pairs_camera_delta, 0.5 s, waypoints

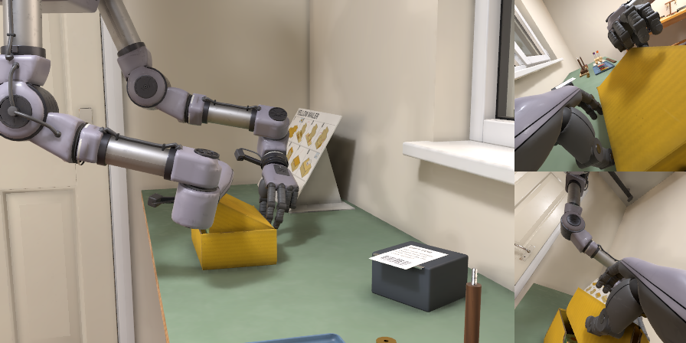R -109 40 1252, -4 40 91, 20 -89 40, 51, tips 15 14 124, 24 80 125, 5 80 126, -11 40 66, -27 37 60. L 22 111 1340, -16 98 -11, -28 6 96, 62, tips 15 -8 124, 24 -85 125, 5 -85 125, -11 -40 66, -27 -38 59. Base. Camera 1180, -1 -99 -16

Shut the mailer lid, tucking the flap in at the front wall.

R: position x=-6 y=+26 z=+4 rotation rx=+0.1 ry=+0.0 rz=-0.3 grip=+2 thumb thumb_x=-5 thumb_y=-3 thumb_z=+0 index index_x=+0 index_y=-1 index_z=+1 ring ring_x=+0 ring_y=+0 ring_z=+0 little little_x=+0 little_y=+0 little_z=+0 | L: position x=-2 y=+1 z=-1 rotation rx=-0.1 ry=+0.3 rz=+0.2 grip=+1 thumb thumb_x=+0 thumb_y=+0 thumb_z=+0 index index_x=+0 index_y=-1 index_z=+0 middle middle_x=+0 middle_y=+0 middle_z=+0 ring ring_x=+0 ring_y=+0 ring_z=+0 little little_x=+0 little_y=+0 little_z=-1 | base forward=+0 left=+0 turn_left=+0.0
